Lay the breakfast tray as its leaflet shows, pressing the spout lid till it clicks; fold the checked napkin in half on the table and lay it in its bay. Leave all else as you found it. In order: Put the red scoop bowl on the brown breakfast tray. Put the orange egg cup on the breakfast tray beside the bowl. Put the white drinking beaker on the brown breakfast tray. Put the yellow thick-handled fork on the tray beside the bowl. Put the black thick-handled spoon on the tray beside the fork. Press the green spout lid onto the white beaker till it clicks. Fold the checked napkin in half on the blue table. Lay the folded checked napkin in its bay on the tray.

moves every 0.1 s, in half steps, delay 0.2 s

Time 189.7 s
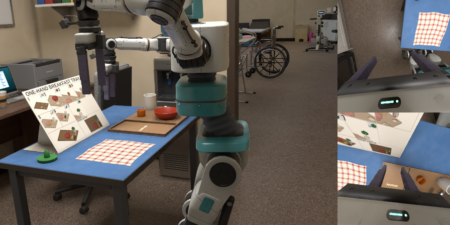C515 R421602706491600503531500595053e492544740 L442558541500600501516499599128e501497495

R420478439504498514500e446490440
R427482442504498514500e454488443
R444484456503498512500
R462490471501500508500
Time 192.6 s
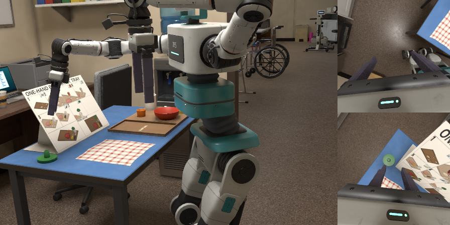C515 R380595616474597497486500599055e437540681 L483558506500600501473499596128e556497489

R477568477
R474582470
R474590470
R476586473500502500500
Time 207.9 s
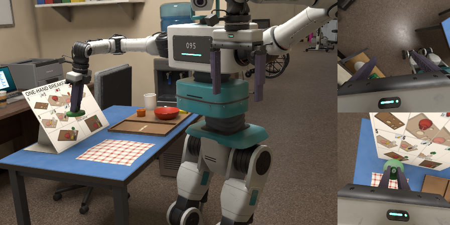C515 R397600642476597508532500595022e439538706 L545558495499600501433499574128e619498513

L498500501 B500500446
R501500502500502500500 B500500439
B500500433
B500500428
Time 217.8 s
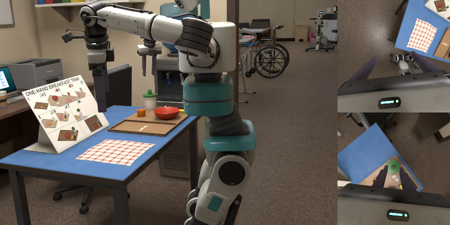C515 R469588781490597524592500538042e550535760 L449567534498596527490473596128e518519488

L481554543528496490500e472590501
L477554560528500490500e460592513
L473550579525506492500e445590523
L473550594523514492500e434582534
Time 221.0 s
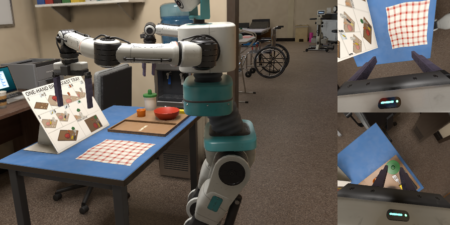C515 R469589781490597524592500538042e550535760 L406589610500600500593500464128e453531551

R468524414495454498500 L499576498500500500460
R464526405494448496500 L500586500500500500472
R465526402496446495500 L500588500500500500470e501538502
R465526402496448495500 L500584500e502534504
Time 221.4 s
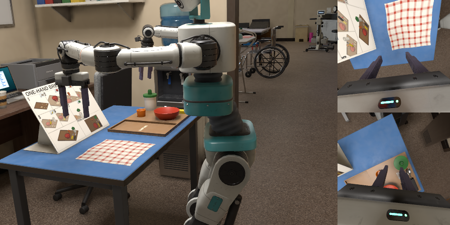C515 R463592767486597519579500561042e547536760 L406601610500600500593500464078e453537550

R466528404496448495500 L500576500500500500495e502534506
R466528404496446495500e451514497 L500560500
R468526403496446495500e445510493 L500540500
R467524401498448494500 L500518500
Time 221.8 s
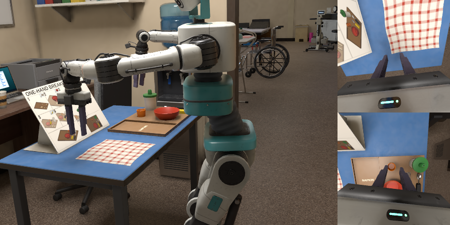C515 R455598746484598510549499587042e538540760 L406619610500600500593500464044e453545551

R468526403498448494500 L500506500
R468526405498448494500
R468526405499448494500
R468526403500448496500
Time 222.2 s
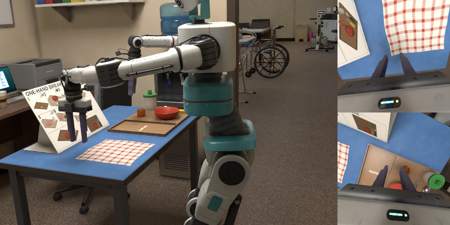C515 R448604724486599502510500600042e524543757 L406625610500600500593500464044e453548552

R468526405500448496500
R469526407500446496500e424516454
R466526406502446495500e424512448
R466526406503448497500e425514441
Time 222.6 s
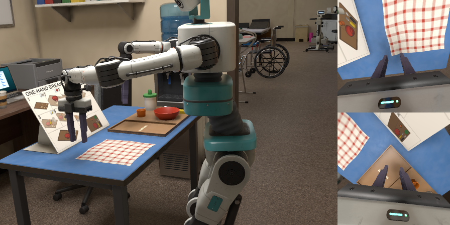C515 R441610703491600497470500595042e507549750 L406625610500600500593500464044e453548552

R467526407503448497500e429512435
R467524407503448497500
R467524407503448497500
R468526409504450498500
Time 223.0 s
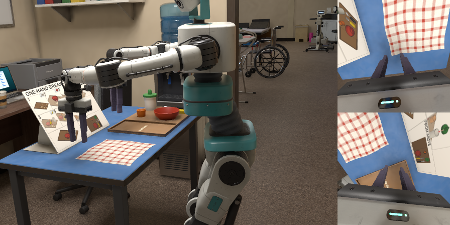C515 R433616682497600497434500575042e490552737 L406625610500600500593500464044e453548552

R471526417504452498500
R479526440502464499500
R487524464501480502500
R494516485501492502500
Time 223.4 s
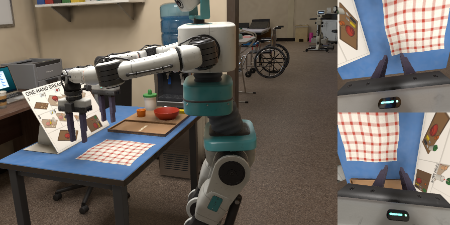C515 R426621663501600499411501545042e477554718 L406625610500600500593500464044e453548552

hold
hold
hold
R500520500 L503520501
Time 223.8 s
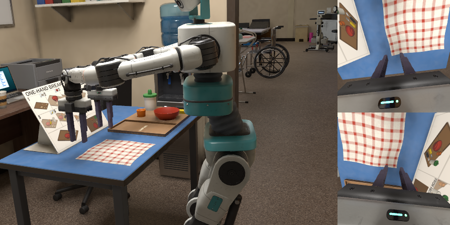C515 R425625658500600500407500536042e475555713 L406625610500600500593500464044e453548552

R500542500 L503540501
R502554499500498500500 L503554501500498500500
R500556500 L503556501
R501550497 L502550499
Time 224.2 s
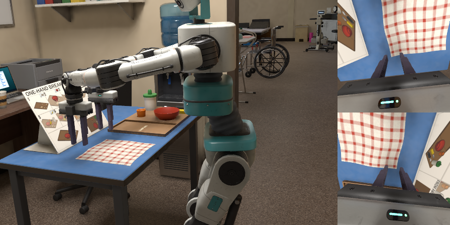C515 R425629658500600500407500536042e475557713 L406629610500600500593500464044e453550552

R499540498 L501540497
R500530500 L500530500
R501520502500500500491 L500520500501500502489
R501510502 L502510499
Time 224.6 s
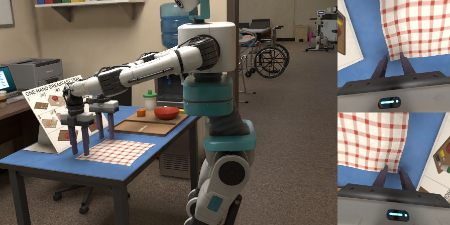C515 R425640657500600500406500535042e476563711 L407640610500600500594500465044e455556554

R502508499500500500480 L504506498500500500478
R504508498 L504506498
R506508499500500500469 L506506498499500498467
hold
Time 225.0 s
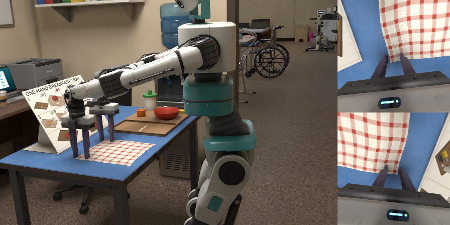C515 R425642658500600500406500535042e477563710 L407642610499600500594501465044e455557554

R506508498500500500460 L499506498501500502494
R507508497e500494504 L501506497501500502494
R499508503e500496504
R500504504 L502502499
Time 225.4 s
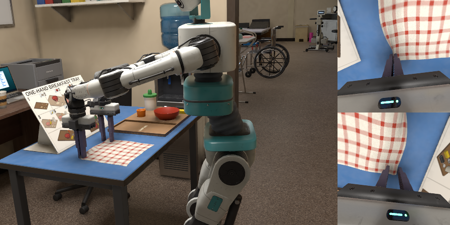C515 R426642657501600500406501535020e477564711 L408642610500600500594500465002e455557554

R500502504 L502500499
L501498497
hold
L500500500
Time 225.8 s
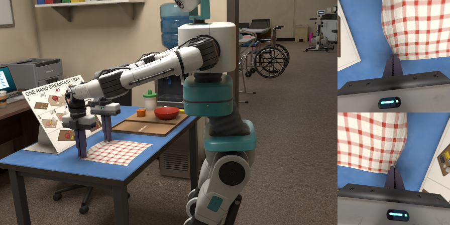C515 R426642657500600500406500535002e477563711 L408642610500600500594500465002e455557553

hold
R502498504 L502498499
R510484504 L508482492e498484486
R520466502 L513464486
R530454498 L522454480
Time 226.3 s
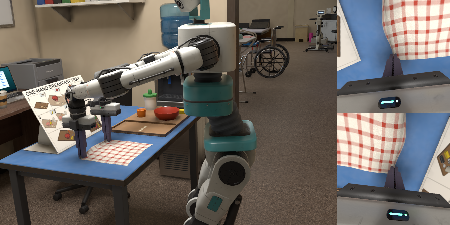C515 R426642657500600500406500535002e477563712 L408642609500600500594500465002e455557552

R536452498502500499500 L528452475
R543454495503500501500 L536452472499498503500
R551456492 L544456470
R557462485503500503500 L552462469500500504500
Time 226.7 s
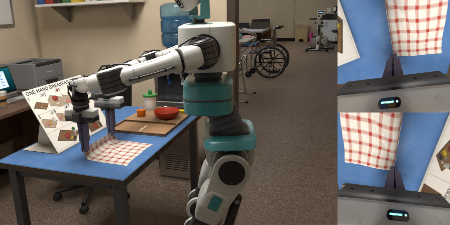C515 R432633656499600499406499535002e478560716 L413633606500600501593501464002e455552544

R559470481504500505500 L555470470501500506500
R563484480505500507500 L561484470501498508500e523484442
R565498479506500508500 L563498469502498510500
R567514478507500510500e498508490 L561514470502500510500
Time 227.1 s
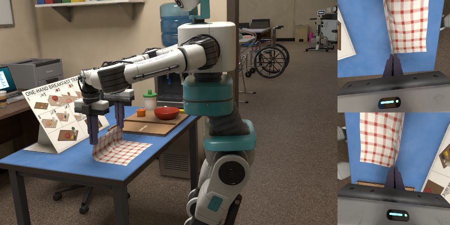C515 R444625652495600500406495534002e479558719 L425625601496600502593505465002e459548531

R563524480507500510500 L559524471503500512500
R558530482507500510500 L554530473503500512500
R552532484506500508500 L548532475502498510500
R545532488506500508500 L541532478501498508500
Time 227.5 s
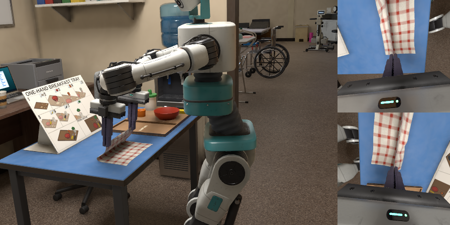C515 R457626646487599504407486534002e479560718 L438626595487599505593514465002e466548519

R538532488505502507500 L535530481501500508500
R535530490505502507500 L532530482501500506500
R533530490502500506500 L528530484501500506500
R529528492502500506500 L525528487501500506500
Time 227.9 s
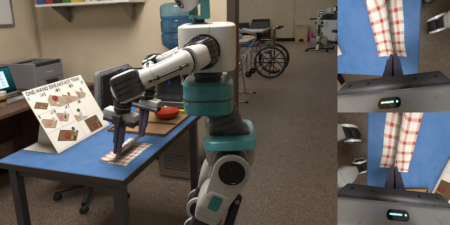C515 R467633643480598507408479534002e479566713 L448633591480598508592521466002e472552513

R525524494503500503500 L521524487501498506500
R514514498 L513514490
L504506494
R502502504
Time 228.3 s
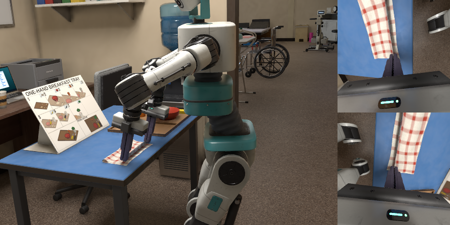C515 R473639640476597508409475533002e479570709 L454639589476597510591526467002e476555510

hold
hold
R502500504503500501522 L497500497498500501522
hold
hold
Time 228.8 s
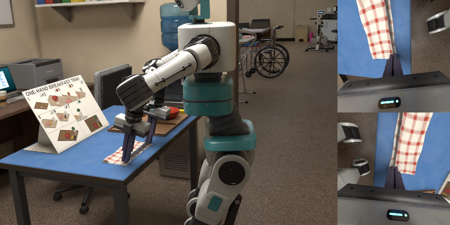C515 R473640640476597508409475533002e479571709 L455639589476597510591526467002e476555509

hold
hold
hold
R501500497 L500500500
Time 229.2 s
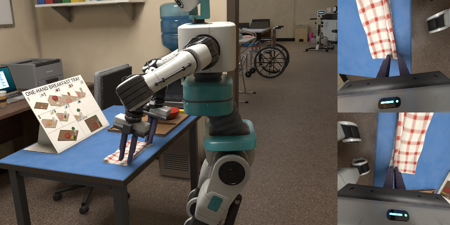C515 R473640640476597509409474533016e479571709 L454639588476597509591526467024e476555509

R513498495499500498500 L513496495
R525492492 L526492489499500498500
R525482492498500494500 L525484492497500493500
R515474494495500487500 L514476496496500486500
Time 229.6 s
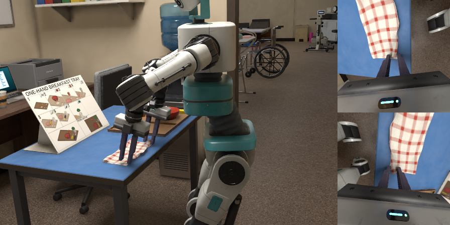C515 R474639640476597509409475533024e479571708 L455639588476597509591526467024e477555509

R502472499493500483500 L501470502496500484500
R490470502494500485506 L493470503493500483506
R471474508496500486500 L474474511494500485500
R452480514497500488511 L454478520495500489511
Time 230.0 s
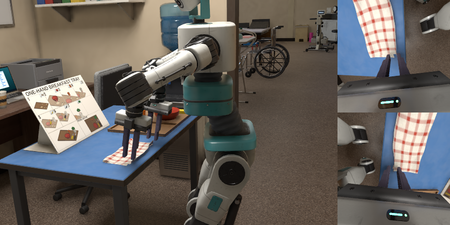C515 R478634639484599506407483534024e479570709 L458634587483598506592518466024e476552509

R442482518496500491500 L445482523496500491500
R441482519497500493506 L444482526499500492505
R442482516497500493500 L443484524499500492500e469486539
R442484518497500493503 L442484522497500493504
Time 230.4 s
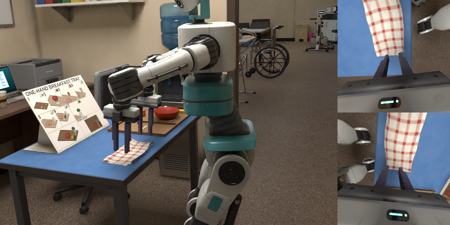C515 R469629641493600503406492534035e479565715 L450629590493600502594508466035e469550516

R450486515497500493500 L452486520498500494500
R462488512498500494500 L464488517498500496500
R478494505 L480494509
R492498501 L493498503500500500500
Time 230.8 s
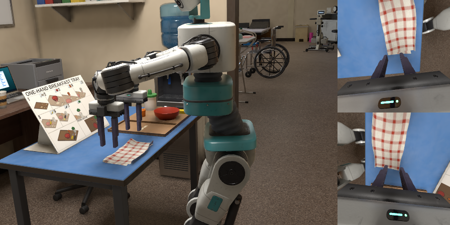C515 R457626645499600500406499534044e479561717 L438626596499600501594501465044e463547524

R500500500
hold
R500502500 L500502500
R501520502499502498500 L500518500499500498500
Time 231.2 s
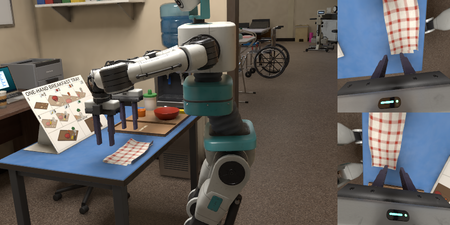C515 R454625646500600500406500534044e478561717 L435625597500600500594500465044e461547527

R503538501498502494500 L501538502498500494500
R502552504499500494500e506516499 L502552506498500494500
R502558504498500494500 L501558506498500494500
R501552502 L502552504
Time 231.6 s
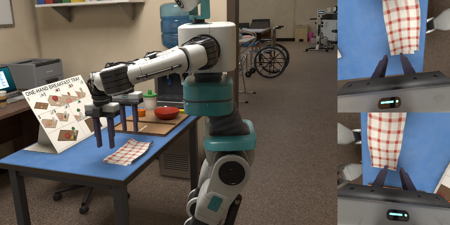C515 R454629646502600499406502535044e479563717 L436629597502600499594498465044e461549528

R500540500499500498500 L501540502499502498500
R502528499 L500530500
R502522499500500500489 L500522500500500500489
R502512499 L504512498
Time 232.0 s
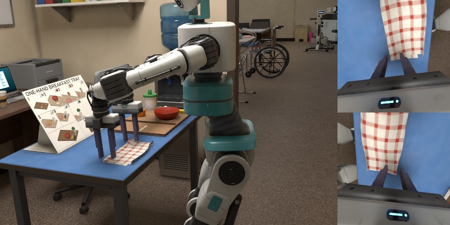C515 R454640647505600498406505535044e481567716 L436640598505600498593494465044e461555532

R506510498500500500478 L507506497500500500478
R509510496 L509506496
R518508492498500496477 L513506495499500498466
R514508496 L515506494
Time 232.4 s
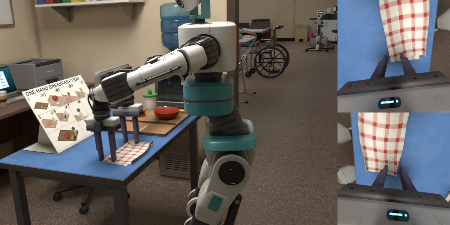C515 R454642647503600499406504535034e481568716 L436642598504600498593496465045e461556532

R516508496499500498493 L513506495499500498494
R517508495499500498493 L515506494499500498494
R519510494500500496495 L516506491499500498495
R514506496500500496495 L512504493499500498495
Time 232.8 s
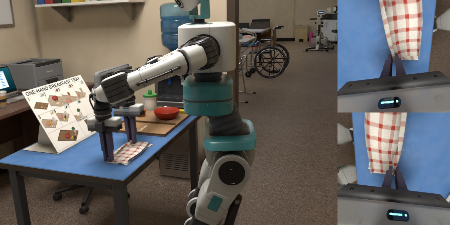C515 R455642646503600498407504535011e481568716 L437642598504600499593496465011e461556530

R513504499 L507502495498500496495
R509504501 L505500496
R507504501
hold
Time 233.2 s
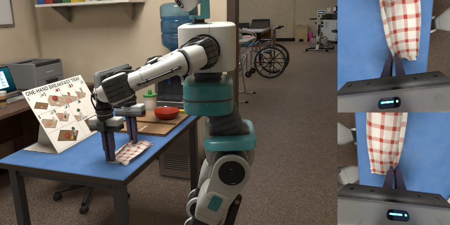C515 R457642645504600498406505535007e481568716 L439642597504600499593496464009e462556529

hold
hold
R510484504 L508482492
R517462504 L510460487e501472482
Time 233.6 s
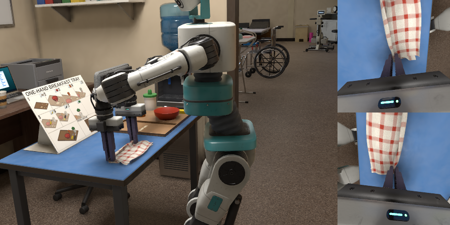C515 R457641645504600498406505535006e481568716 L439642597505600499593495464009e462556529

R518446501 L507444486
R519438498500504500500 L506438484500502500500
R520436491501508497500 L503436481497508499500
R522434484501510497500e483470490 L498434479497512499500
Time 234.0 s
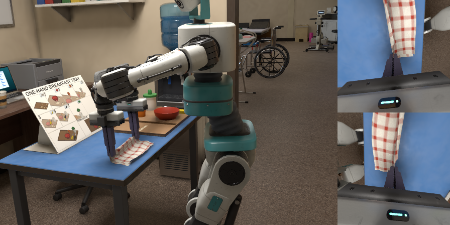C515 R460634645505600498407505535003e481566718 L441634595505600499593495464002e462551526

R521434478501514497500 L494432481499514498500
R521434474500516496500 L491432480498516496500
R523438466499518494500 L486438478496518495500
R523446462499522494500 L482446477496520495500
